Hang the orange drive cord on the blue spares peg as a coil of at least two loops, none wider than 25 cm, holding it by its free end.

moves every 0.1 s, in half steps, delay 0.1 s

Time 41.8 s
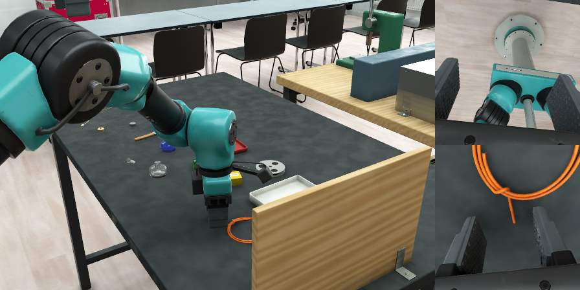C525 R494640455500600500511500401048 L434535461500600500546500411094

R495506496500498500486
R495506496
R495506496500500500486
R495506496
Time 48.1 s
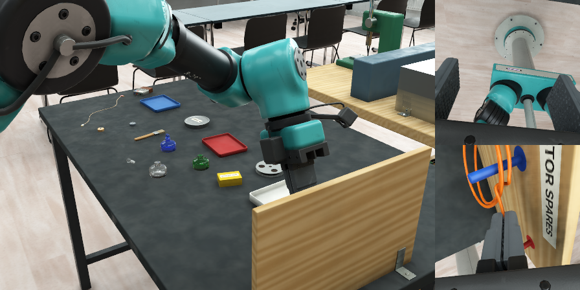C525 R529597403521591464546458422000 L434535461500600500546500411094

R500504500
hold
hold
hold
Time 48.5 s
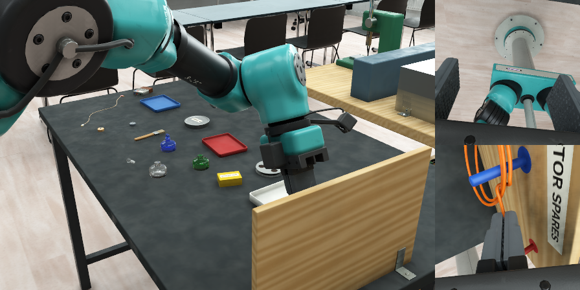C525 R529599403521591464546458422000 L434535461500600500546500411094

hold
hold
hold
hold
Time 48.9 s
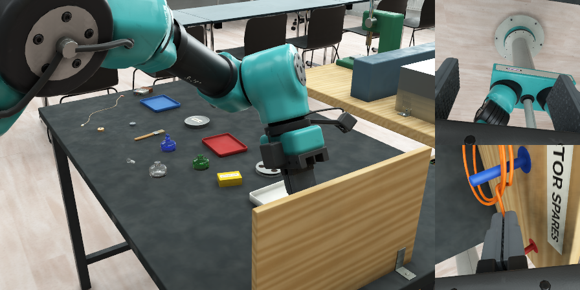C525 R529599403521591464546458422000 L434535461500600500546500411094

hold
hold
R500500500498500499519
hold
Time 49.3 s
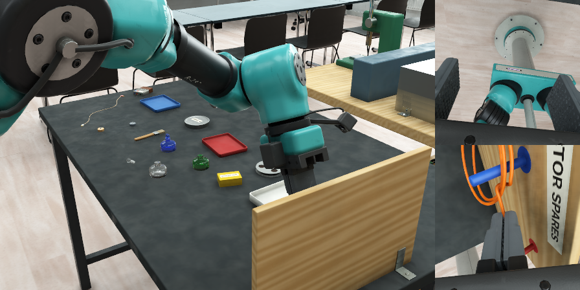C525 R529599403521591464546458422000 L434535461500600500546500411094

hold
hold
R497496501502500501508
R486482503
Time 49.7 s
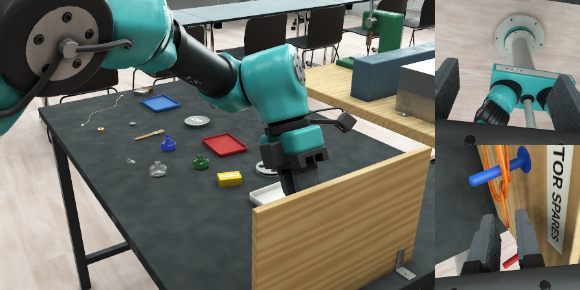C525 R529599403521591463546457422019 L434535461500600500546500411094

R472466506504500502516
R456446512507500503500
R447434519510500506523
R443432522512500507500
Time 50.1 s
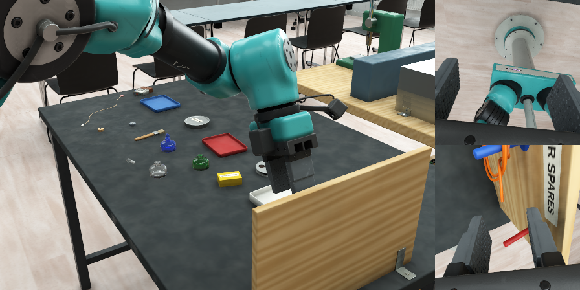C525 R524591404520592467547461421043 L434535461500600500546500411094

R450438522512500507519
R457450519508500506500
R470468514505500504500
R486482507
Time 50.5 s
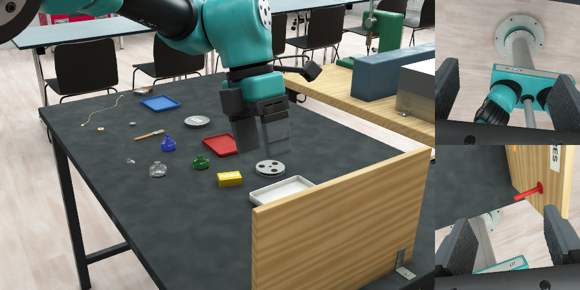C525 R513578409516595474549470418071 L434535461500600500546500411094

hold
R500502500
hold
hold
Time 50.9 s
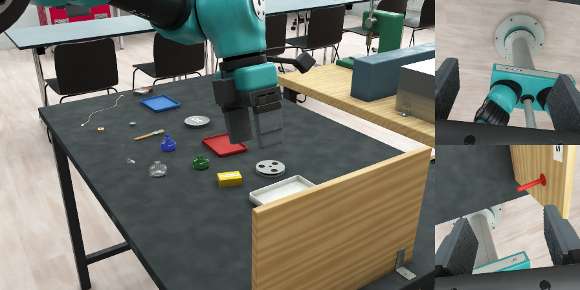C525 R511576410515596475549471418071 L434535461500600500546500411094

hold
hold
hold
hold
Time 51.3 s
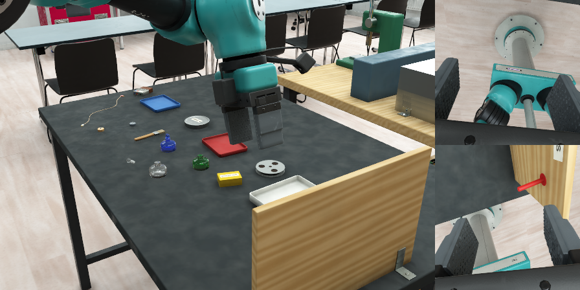C525 R511576410515596475549471418071 L434535461500600500546500411094

hold
hold
hold
hold
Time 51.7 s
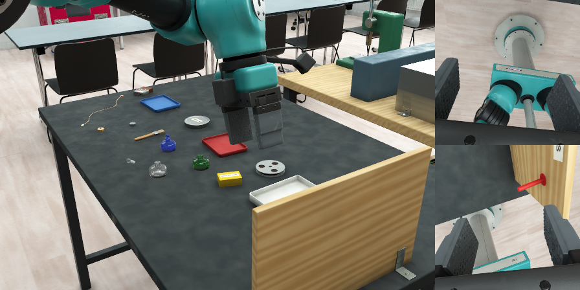C525 R511576410515596475549471418071 L434535461500600500546500411094

done
